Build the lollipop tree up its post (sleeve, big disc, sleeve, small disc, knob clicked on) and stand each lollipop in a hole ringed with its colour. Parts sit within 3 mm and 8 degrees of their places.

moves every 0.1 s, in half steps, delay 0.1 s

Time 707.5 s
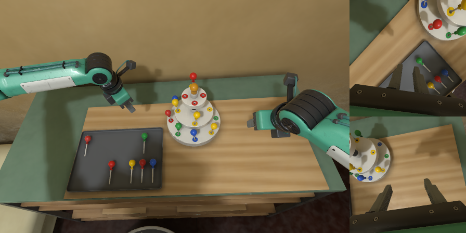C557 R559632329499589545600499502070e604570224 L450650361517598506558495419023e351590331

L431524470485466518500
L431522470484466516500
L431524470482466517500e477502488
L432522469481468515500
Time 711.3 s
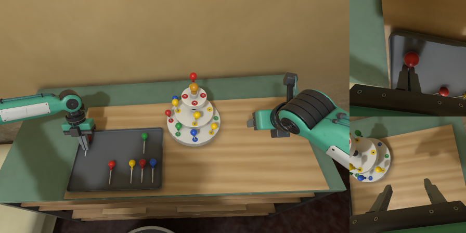C557 R559632329500589545600499502070e604570224 L396686337501588453600500502002e324603313

L508446502504502500500
L532430508515506498500
L552428512524510498500e516470516
L558444514524510498500e523474521
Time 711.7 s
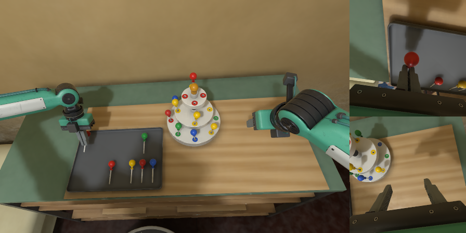C557 R559631329500589545600499502070e604570224 L400675338500591459600499498002e323600313

L545466511520508498500e522482520
L524486505511504499500
hold
hold
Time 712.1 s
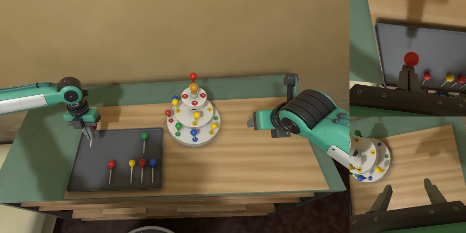C557 R559632330499589545600499502070e604570224 L408669340499595470600499494002e327596316

hold
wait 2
L502500499
L503500498
hold
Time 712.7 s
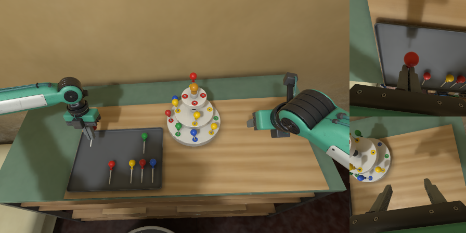C557 R559632329500589545600499502070e604570224 L408669340499595470600499494002e327596316

hold
hold
L515490503508504498500
L534482508517506497500
L555472513526510497500
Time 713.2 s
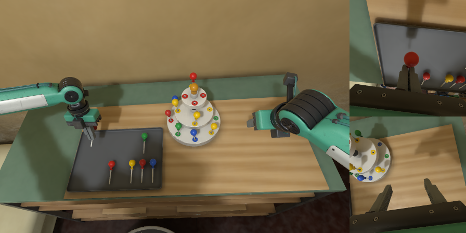C557 R559632329500589545600499502070e604570224 L409669340500596472600498493002e327596317

L569466517531514494500
L578464521535516492500
L581464522535514492500e542478530
L580462520534514490500
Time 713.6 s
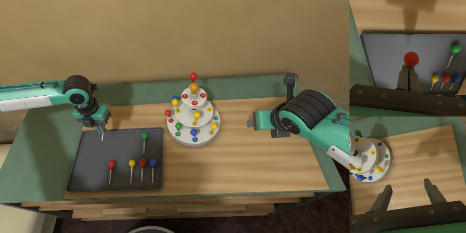C557 R559632329500589545600499502070e604570224 L421663343501599489599497485002e334593321

L580460520534516491500
L580460520534516488500
L580462520534516488500
L581460519533516486500
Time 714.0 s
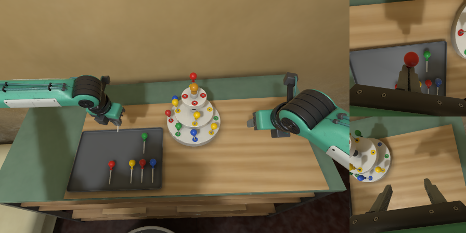C557 R559631329499589545600499502070e604571224 L440655348509598515596496472002e343589327

L581460519533516486500e549484523
L579460518532516484500e547484519
L579458518532516484500
L578460516531516483500
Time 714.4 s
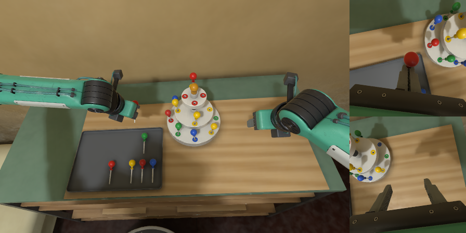C557 R559631330500589545600499502070e604570224 L457647352522591536591494460002e352586331

L580458517531516483500
L582458516530516484500
L579458515529516482500e544502514
L578460516529516482500e539502513
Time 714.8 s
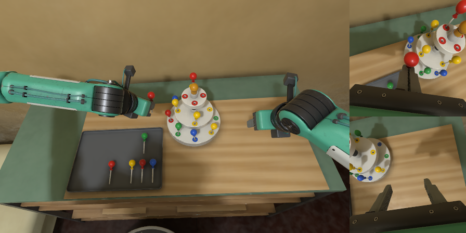C557 R559632329500589545600499502070e604570224 L472640356535579550586494450002e361586335

L577462519529516482500e539510513
L579468523524514482500e542516513
L574476525521512484500e544520512
L561490528515508490500e543520511
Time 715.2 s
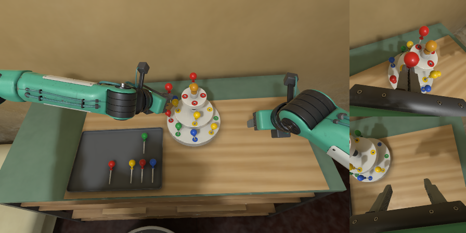C557 R559631329499589545600499502070e604570224 L491631360552561559578494438002e370587337

L547500527508506493500e536514507
L525502516e521510504
L506498506502500499500
L497496499502500499500
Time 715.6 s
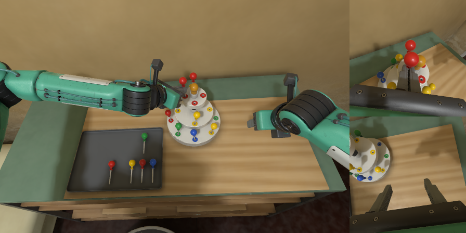C557 R559632329499589545600499502070e604570224 L502631365558555561575494434002e377589339

hold
hold
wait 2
L495498498
hold
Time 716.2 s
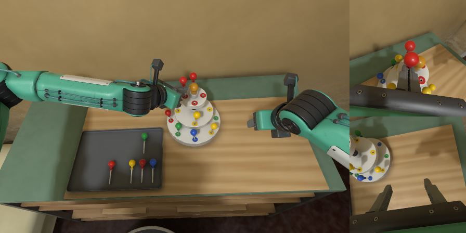C557 R559632329499589545600499502070e604570224 L502630365558554561575494434002e377590339

hold
L497498499
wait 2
L496500497
L495504498
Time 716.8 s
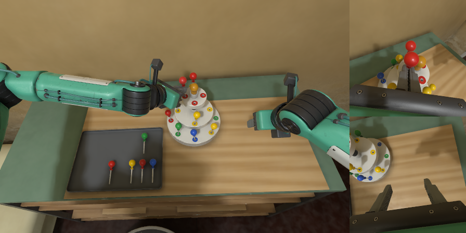C557 R559632329499589545600499502070e604570224 L501630365558554561575494434002e377590339

L496508500
L497508499
L499510498
L499510498
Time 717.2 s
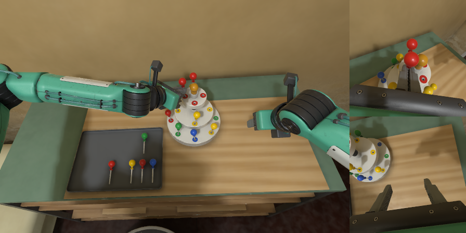C557 R559632329499589545600499502070e604570224 L501632365558554561575494434002e376591339

L497510499
L496508497
L496510497
L499510498
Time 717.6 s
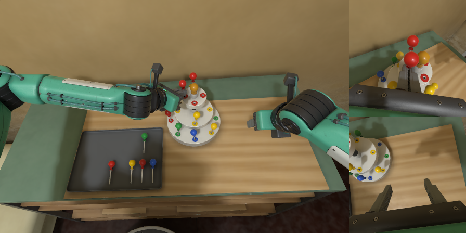C557 R559632329499589545600499502070e604570224 L501635365558554561575494434002e376593339

L499506498
L497502499
hold
hold
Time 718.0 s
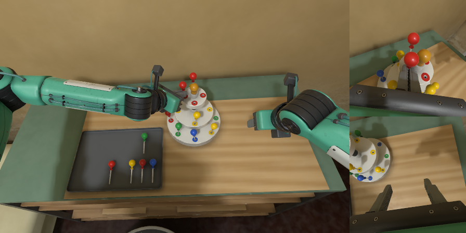C557 R559632329499589545600499502070e604570224 L501636365558554561575494434002e377594339

hold
L498498497500500500512
hold
hold
L497498499
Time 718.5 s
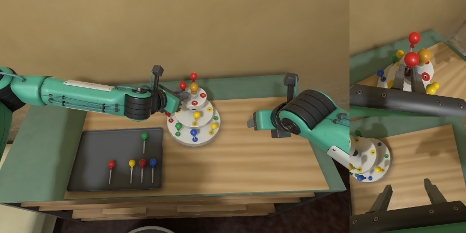C557 R559632329499589545600499502070e604570224 L501636365558554561575494434014e377594339

L489492488
L472482470e479486496
L456482454494496506500e474476494
L440494446485492510500e473474492
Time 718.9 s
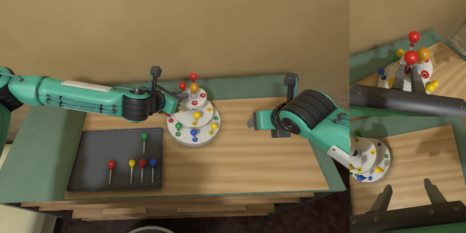C557 R559632330499589545600499502070e604570224 L499635363558554561575494434014e375593338

L437512448477488517500e480474493
L442524457472486520500
L446532461468484520505
L446532464468484520500
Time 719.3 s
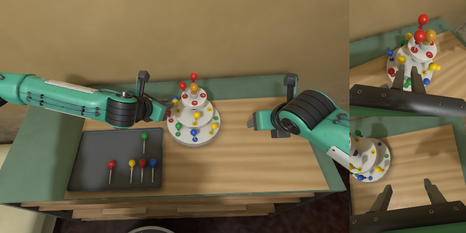C557 R559632329499589545600499502070e604570224 L488636354549565558579494439014e370588337

L445532462469484519500
L446530461469486519500
L446528461469486517500e489496497
L447528463468484516500e491494496
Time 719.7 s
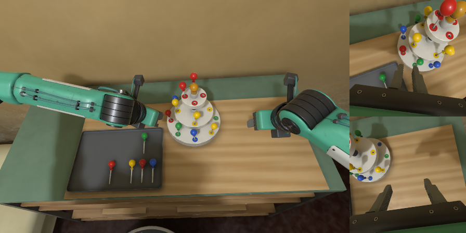C557 R559632329499589545600499503070e604570224 L476643346531584544587494451019e367587336

L447528463468484516505e485506497
L446528461468486516500e486510496
L448528460467486514500
L450528459467486514500
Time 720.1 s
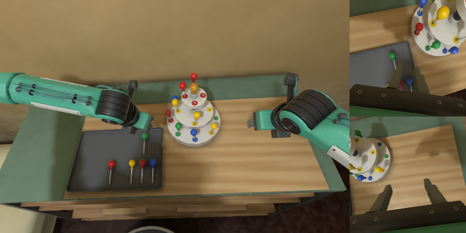C557 R559632329499589545600499502070e604570224 L465649338516595526593494463024e364587336

L448526460466486512500
L450526459466486512500
L448524460465486510506
L449524457465486510500
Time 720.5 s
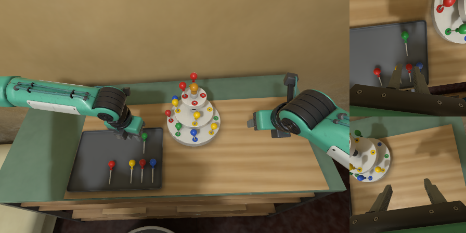C557 R559632329499589545600499502070e604570224 L455655330506600503596495474024e359590334

L450524459465486510500
L452524458464486509500
L452522458464486506508e467524486
L452522458464486506500e466520484
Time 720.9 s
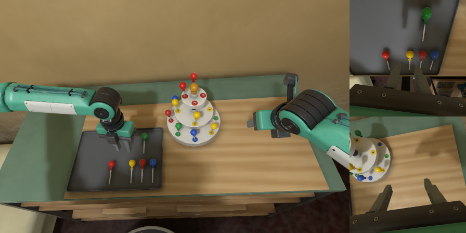C557 R559632329499589545600499502070e604570224 L445661322499597478599497484030e352596332

L452522458464488506500
L453524460464488506500
L455526461465488503500
L459532463467488502500
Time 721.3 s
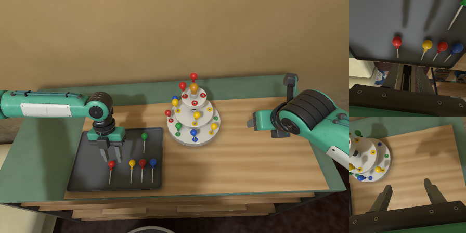C557 R559632329499589545600499502070e604570224 L435666314498589454600499494038e344601328

L465540469473490501500
L475546480482494501500
L486540487489496501500
L494520494
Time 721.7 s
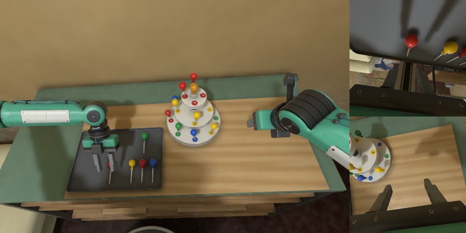C557 R559631329499589545600499502070e604570224 L428672308501579438600500501038e338607324

hold
hold
hold
hold
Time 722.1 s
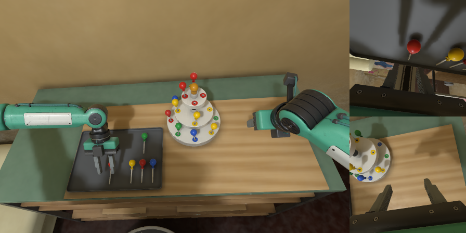C557 R559632329499589545600499502070e604570224 L427677308501577436600500502038e338609324

L502500499
hold
hold
hold
L500516500500500500486
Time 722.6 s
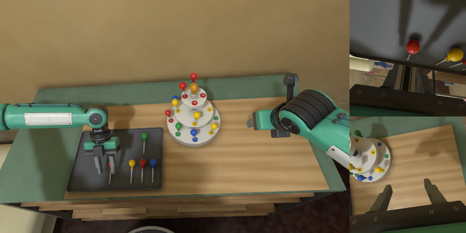C557 R559632329499589545600499502070e604570224 L427677308501577436600500502038e338609324

L500532500501500497476
L500538500
L498534501500502500500e512512505
L499522498e513504507
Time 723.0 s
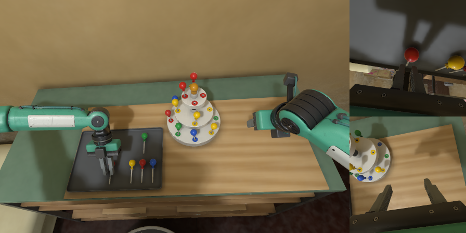C557 R559632329499589545600499502070e604570224 L427682308502577436600499502014e339612324

L499512498
hold
hold
L499500498502500499494
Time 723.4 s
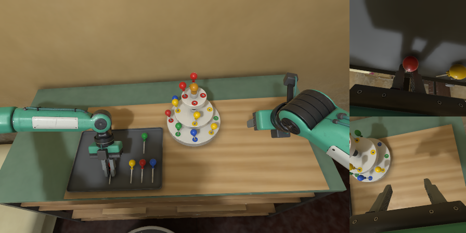C557 R559632329499589545600499502070e604570224 L427685308501577436600500501014e340612325

hold
hold
hold
L499500498500500500493
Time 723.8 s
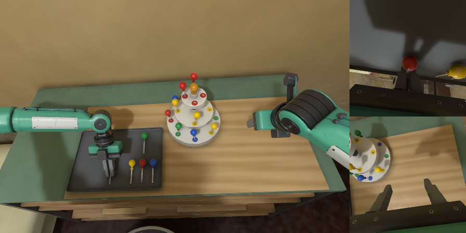C557 R559632329499589545600499502070e604570224 L427685308501577436600499501007e340612325

hold
L499494498
L503470501
L509442504504500500500
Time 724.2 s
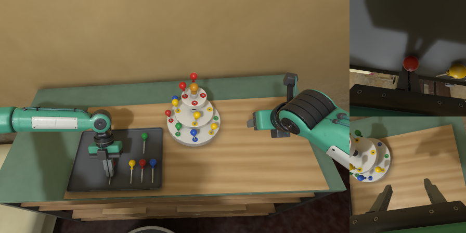C557 R559632329499589545600499502070e604570224 L427685308501577436600499501002e340612325

L531426515517504502500
L550424525527508503500
L555442529529508502500
L544466521522506502500
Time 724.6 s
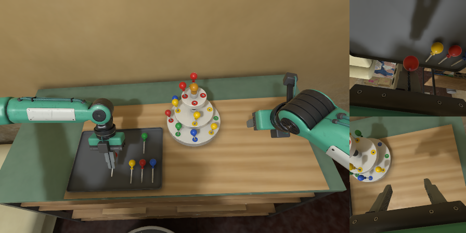C557 R559631329500589545600499502070e604570224 L435670312498585447600500498002e344606327

L522486511512504500500
Le510490506
hold
hold
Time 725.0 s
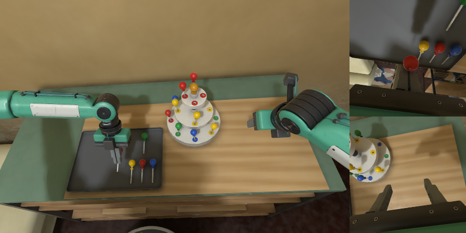C557 R559632329499589545600499502070e604570224 L439668314497588453600501496002e349602331

L499498498
hold
L508494502504502500500
L522486511513504499500
L541474521522506499500
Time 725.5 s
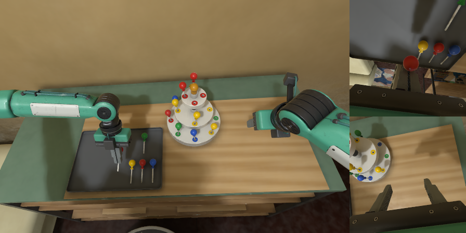C557 R559632329500589545600499502070e604570224 L440667315497589455600501495002e350601331

L560464531532508500500
L571458538537510500500
L577456540540510498500
L577456540540510498500
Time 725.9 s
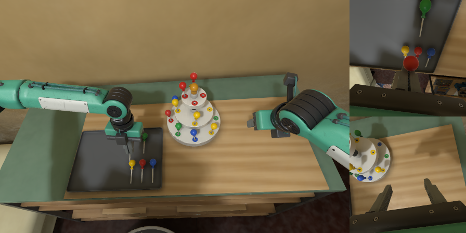C557 R559632329499589545600499502070e604570224 L453660322495597477599503489002e361595335

L575456541540510498500e581448514
L576454542539510497500
L577454540539510497500
L577452540541510496500
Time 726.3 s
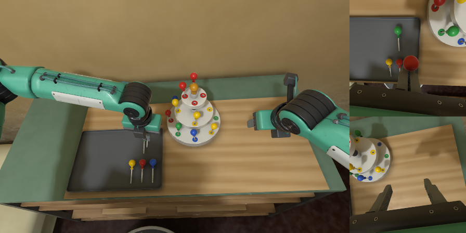C557 R559632329499589545600499502070e604570224 L470651330496600505598505483002e378585338

L577452540540510494500
L578450541540508494500
L577450540539508492500e570460491
L578450541539510492500
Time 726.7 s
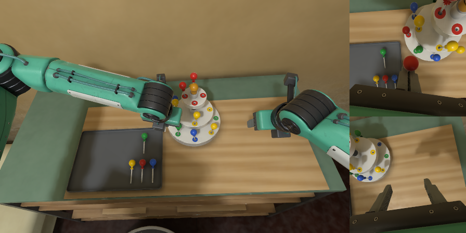C557 R559632329499589545600499502070e604570224 L486641338501594533597507479002e393577338

L576452542539510492500
L573458544536508491500
L568462549534508491500
L557474553526506493500e541494491
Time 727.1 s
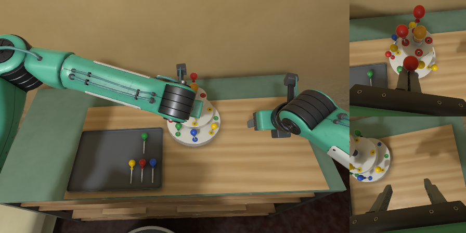C557 R559632329499589545600499502070e604570224 L503632347509582556596507474002e406570335

L539490554518504495500e529502495
L521500541510502497500e515508498
L504502520
hold
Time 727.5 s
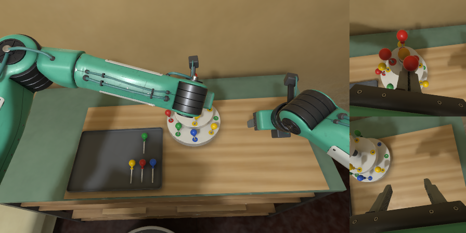C557 R559632329499589545600499502070e604570224 L511630357513575565596507473002e413569334

hold
hold
hold
hold
hold
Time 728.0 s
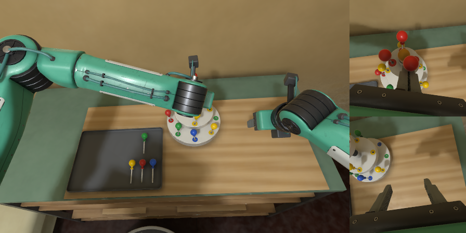C557 R559632329499589545600499502070e604570224 L511630357513575565596507473002e413570334

hold
L496500497
L496504497
L496508497
L496510497
L496510497
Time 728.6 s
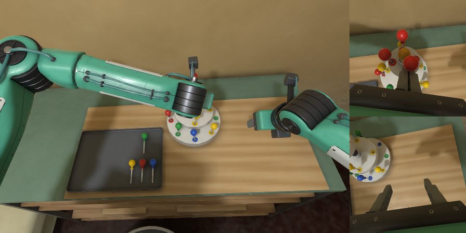C557 R559632329499589545600499502070e604570224 L510631357513575565596507473002e413570334

L496508497
L496508497
L496508497
L497508499
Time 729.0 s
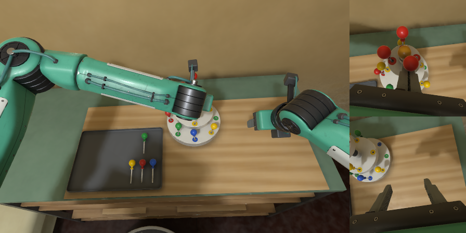C557 R559632329499589545600499502070e604570224 L510633357513575565596507473002e413571334

L497506499
L497506499
L496508497
L496506497
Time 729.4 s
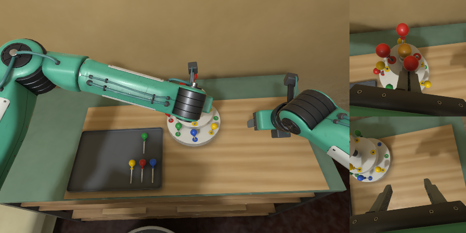C557 R559632329499589545600499502070e604570224 L510635357513575565596507473002e413573334

hold
L497498499
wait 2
L497498499500500500511
hold
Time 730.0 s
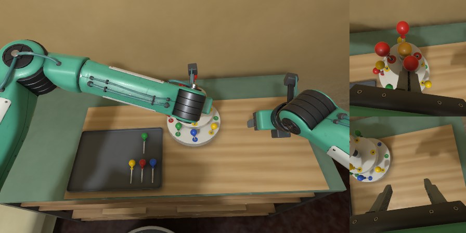C557 R559632329499589545600499502070e604570224 L510636357513575565596507473002e413573335

hold
hold
L494490485
L490474465e500482496
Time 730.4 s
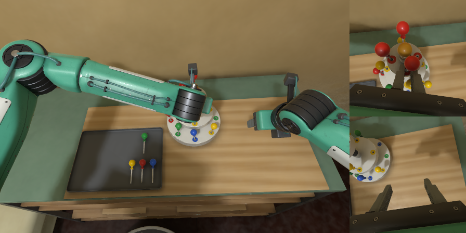C557 R559632329499589545600499502070e604570224 L510636357513575565596507473013e413573335

R484504495496500500500 L470456459499500498508e477468496
R459514488488500500500 L444440474e444462499
R429528482478500498494 L420434496499502498508e416466501
R406538479471500498500 L410434515498504497500e402474500
